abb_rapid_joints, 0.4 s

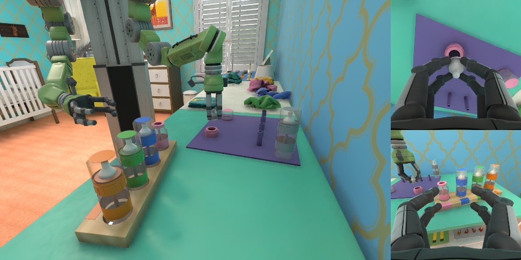R joints -15 -52 82 37 -91 52 141, 449 82 148, 51 85 -14, 86 -51 0, 61, tips 19 -39 147, 18 38 146, -18 38 147, -18 -39 147. L joints 41 -21 63 61 45 -128 -3, 371 452 90, 0 1 -100, -99 13 0, 16, tips 19 15 147, 18 -17 147, -18 -13 147, -18 14 147. Torso joints 721. Base. Camera 1030 344 322, -91 5 -40, 7 100 -5
T_ROB_R: MoveAbsJ [-15.1,-52.1,82.4,36.6,-91.3,52.3,141.4], vmax, fine, tool0;
T_ROB_R: g_MoveTo 61.2;
T_ROB_R: Set_thumb [19.0,-39.1,146.5];
T_ROB_R: Set_index [18.4,38.1,146.4];
T_ROB_R: Set_middle [-18.4,38.4,146.7];
T_ROB_R: Set_ring [-18.4,-38.7,146.6];
T_ROB_L: MoveAbsJ [40.8,-21.4,63.1,61.2,45.2,-128.2,-2.7], vmax, fine, tool0;
T_ROB_L: g_MoveTo 16.1;
T_ROB_L: Set_thumb [18.9,15.0,146.7];
T_ROB_L: Set_index [18.4,-17.1,146.8];
T_ROB_L: Set_middle [-18.4,-13.1,146.5];
T_ROB_L: Set_ring [-18.4,14.2,146.6];
Set_torso [720.6];
Set_base [0.0,0.0,0.0];

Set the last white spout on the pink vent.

T_ROB_R: MoveAbsJ [-15.1,-52.0,82.3,36.5,-91.3,52.4,141.3], vmax, fine, tool0;
T_ROB_R: g_MoveTo 61.3;
T_ROB_R: Set_thumb [19.0,-38.9,146.5];
T_ROB_R: Set_index [18.4,38.8,146.4];
T_ROB_R: Set_middle [-18.4,38.4,146.8];
T_ROB_R: Set_ring [-18.4,-39.6,146.6];
T_ROB_L: MoveAbsJ [26.0,-24.4,68.6,62.7,50.0,-135.4,9.5], vmax, fine, tool0;
T_ROB_L: g_MoveTo 1.1;
T_ROB_L: Set_thumb [18.5,12.1,146.4];
T_ROB_L: Set_index [18.4,-11.9,145.0];
T_ROB_L: Set_middle [-18.4,-9.6,145.3];
T_ROB_L: Set_ring [-18.4,9.1,145.4];
Set_torso [721.5];
